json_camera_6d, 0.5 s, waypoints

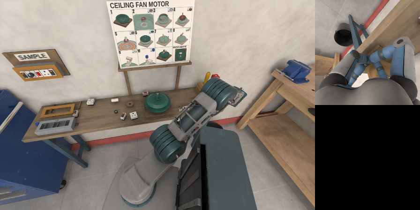R 386 30 913, -5 32 95, -11 -94 31, 9, tips 0 10 144, 21 0 124, 0 38 158, -21 0 124. Base. Head -78 48. Camera 707, 0 -67 -74
{"arm": {"position": [0.386, 0.030, 0.913], "rotation": [-0.993, 0.087, -0.081, -0.108, -0.944, 0.311], "gripper": 0.009, "thumb": [0.000, 0.010, 0.144], "index": [0.021, 0.000, 0.124], "middle": [0.000, 0.038, 0.158], "ring": [-0.021, 0.000, 0.124]}, "base": [0.000, 0.000, 0.000], "head": [-1.360, 0.831]}

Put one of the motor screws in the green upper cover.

{"arm": {"position": [0.386, 0.030, 0.913], "rotation": [-0.993, 0.087, -0.080, -0.108, -0.944, 0.311], "gripper": 0.003, "thumb": [0.000, 0.011, 0.143], "index": [0.021, 0.000, 0.124], "middle": [0.000, 0.032, 0.159], "ring": [-0.021, 0.000, 0.124]}, "base": [0.000, 0.000, 0.000], "head": [-1.358, 0.831]}
